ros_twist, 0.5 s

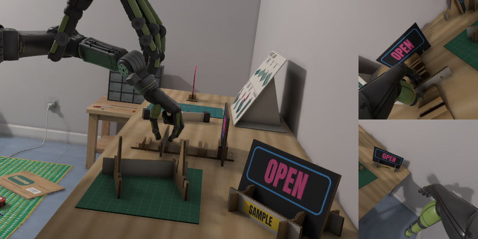R 403 -430 326, 0 0 -100, 100 0 0, 96, tips 15 -12 123, 21 106 124, 4 106 125, -13 107 122, -28 104 102. L 528 292 39, 5 0 -100, -99 13 -5, 21, tips 15 -29 124, 24 -64 126, 6 -65 125, -10 -40 66, -22 -39 59. Base. Camera 454 -1019 392, 8 97 -22, 99 -6 11

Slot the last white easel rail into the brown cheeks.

right_twist: {linear: {x: 0.000, y: 0.000, z: 0.000}, angular: {x: 0.00, y: 0.00, z: 0.00}}
right_gripper: {position: 0.096}
right_thumb: {thumb_x: 0.000, thumb_y: 0.000, thumb_z: 0.000}
right_index: {index_x: 0.000, index_y: 0.000, index_z: 0.000}
right_middle: {middle_x: 0.000, middle_y: 0.000, middle_z: 0.000}
right_ring: {ring_x: 0.000, ring_y: 0.000, ring_z: 0.000}
right_little: {little_x: 0.000, little_y: 0.000, little_z: 0.000}
left_twist: {linear: {x: 0.001, y: -0.001, z: -0.002}, angular: {x: 0.00, y: 0.00, z: 0.00}}
left_gripper: {position: 0.003}
left_thumb: {thumb_x: 0.000, thumb_y: -0.012, thumb_z: 0.000}
left_index: {index_x: 0.000, index_y: 0.018, index_z: 0.000}
left_middle: {middle_x: -0.001, middle_y: 0.014, middle_z: 0.000}
left_ring: {ring_x: 0.000, ring_y: 0.000, ring_z: 0.000}
left_little: {little_x: 0.000, little_y: 0.000, little_z: 0.000}
cmd_vel: {linear: {x: 0.000, y: 0.000}, angular: {z: 0.000}}
